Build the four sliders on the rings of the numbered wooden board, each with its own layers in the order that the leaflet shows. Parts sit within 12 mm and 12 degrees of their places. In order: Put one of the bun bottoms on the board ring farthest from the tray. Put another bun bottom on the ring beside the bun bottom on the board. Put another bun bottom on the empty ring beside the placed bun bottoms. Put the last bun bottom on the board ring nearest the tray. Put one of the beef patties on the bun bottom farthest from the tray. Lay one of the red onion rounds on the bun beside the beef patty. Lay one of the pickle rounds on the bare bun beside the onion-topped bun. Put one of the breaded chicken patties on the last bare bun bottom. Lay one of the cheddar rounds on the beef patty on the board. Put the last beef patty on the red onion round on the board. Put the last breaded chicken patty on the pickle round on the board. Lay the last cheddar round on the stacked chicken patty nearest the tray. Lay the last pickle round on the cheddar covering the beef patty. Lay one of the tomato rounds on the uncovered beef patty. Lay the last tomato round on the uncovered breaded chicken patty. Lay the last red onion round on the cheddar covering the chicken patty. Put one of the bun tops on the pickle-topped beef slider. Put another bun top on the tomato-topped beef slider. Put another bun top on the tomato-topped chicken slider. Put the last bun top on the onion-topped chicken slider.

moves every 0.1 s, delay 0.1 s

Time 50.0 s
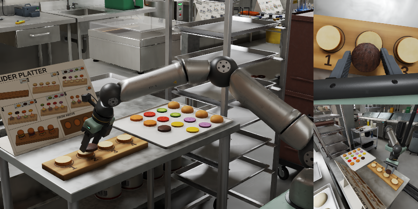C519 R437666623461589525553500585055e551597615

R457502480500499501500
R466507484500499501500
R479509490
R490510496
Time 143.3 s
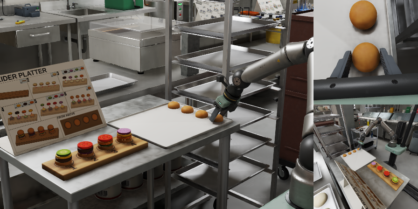C519 R561676723464585538572500569053e636584641

R499494501
hold
hold
R495495492
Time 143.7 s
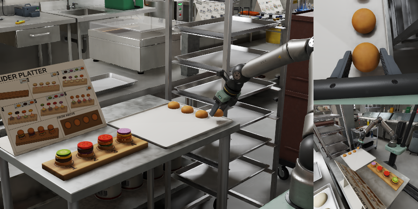C519 R561671723463585538572500569053e637583640

R488491483
R478492473
R472495465500499500500
R468496460
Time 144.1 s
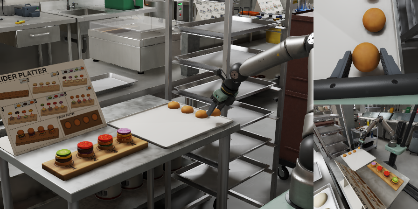C519 R556669716463585538572500569053e634578636

R466496459500499500500
R463497459
R463496460500499500500
R462496460
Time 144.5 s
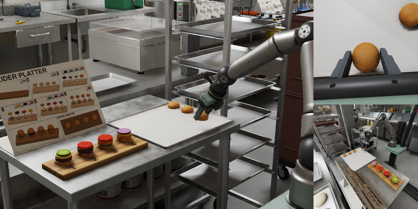C519 R541667699463585538571500570053e622570627

R462497461500499500500
R460496461499498500500
R460496463
R460496464500499500500e471496484
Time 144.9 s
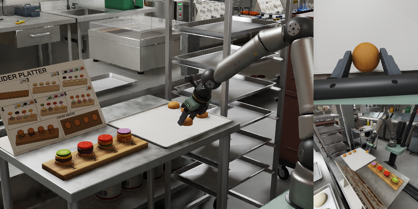C519 R524665681462585537570500572053e610566620

R459496463e472498484
R458496464500498500500e474501490
R458497466e475503494
R457496466500499500500
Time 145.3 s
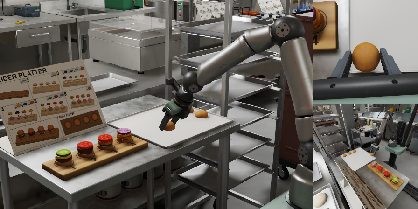C519 R505664665462585536568500573053e598565614

R456496467500499500500
R456496468500498501500
R455497468
R454496469500499500500
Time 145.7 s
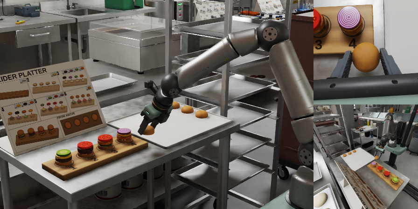C519 R486662650461585535567500574053e586568612

R454496471500499500500
R454496472
R453496472500498500500
R452497473
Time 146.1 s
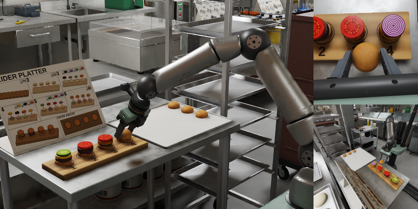C519 R466660637460585535566500575053e572575611

R452496474501499501500
R451496475501499501500
R451496476
R450497477500499501500
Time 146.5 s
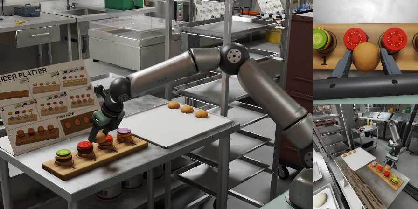C519 R444659626460585534565500576053e556587608

R451498477
R458505482
R467512487
R481514493
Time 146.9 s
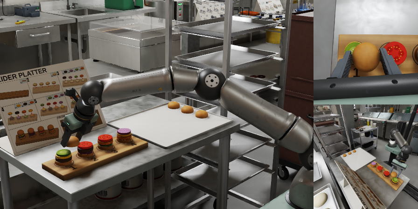C519 R424659616459585534564500577053e538605599

R493512497
R499505501
R500502501500499500500
hold
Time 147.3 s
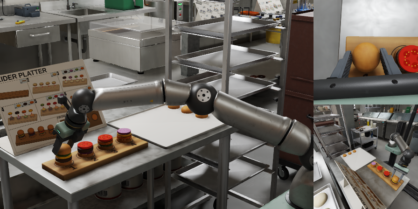C519 R419664614459585534564500577053e533613595

hold
R500500500500500500514
hold
hold
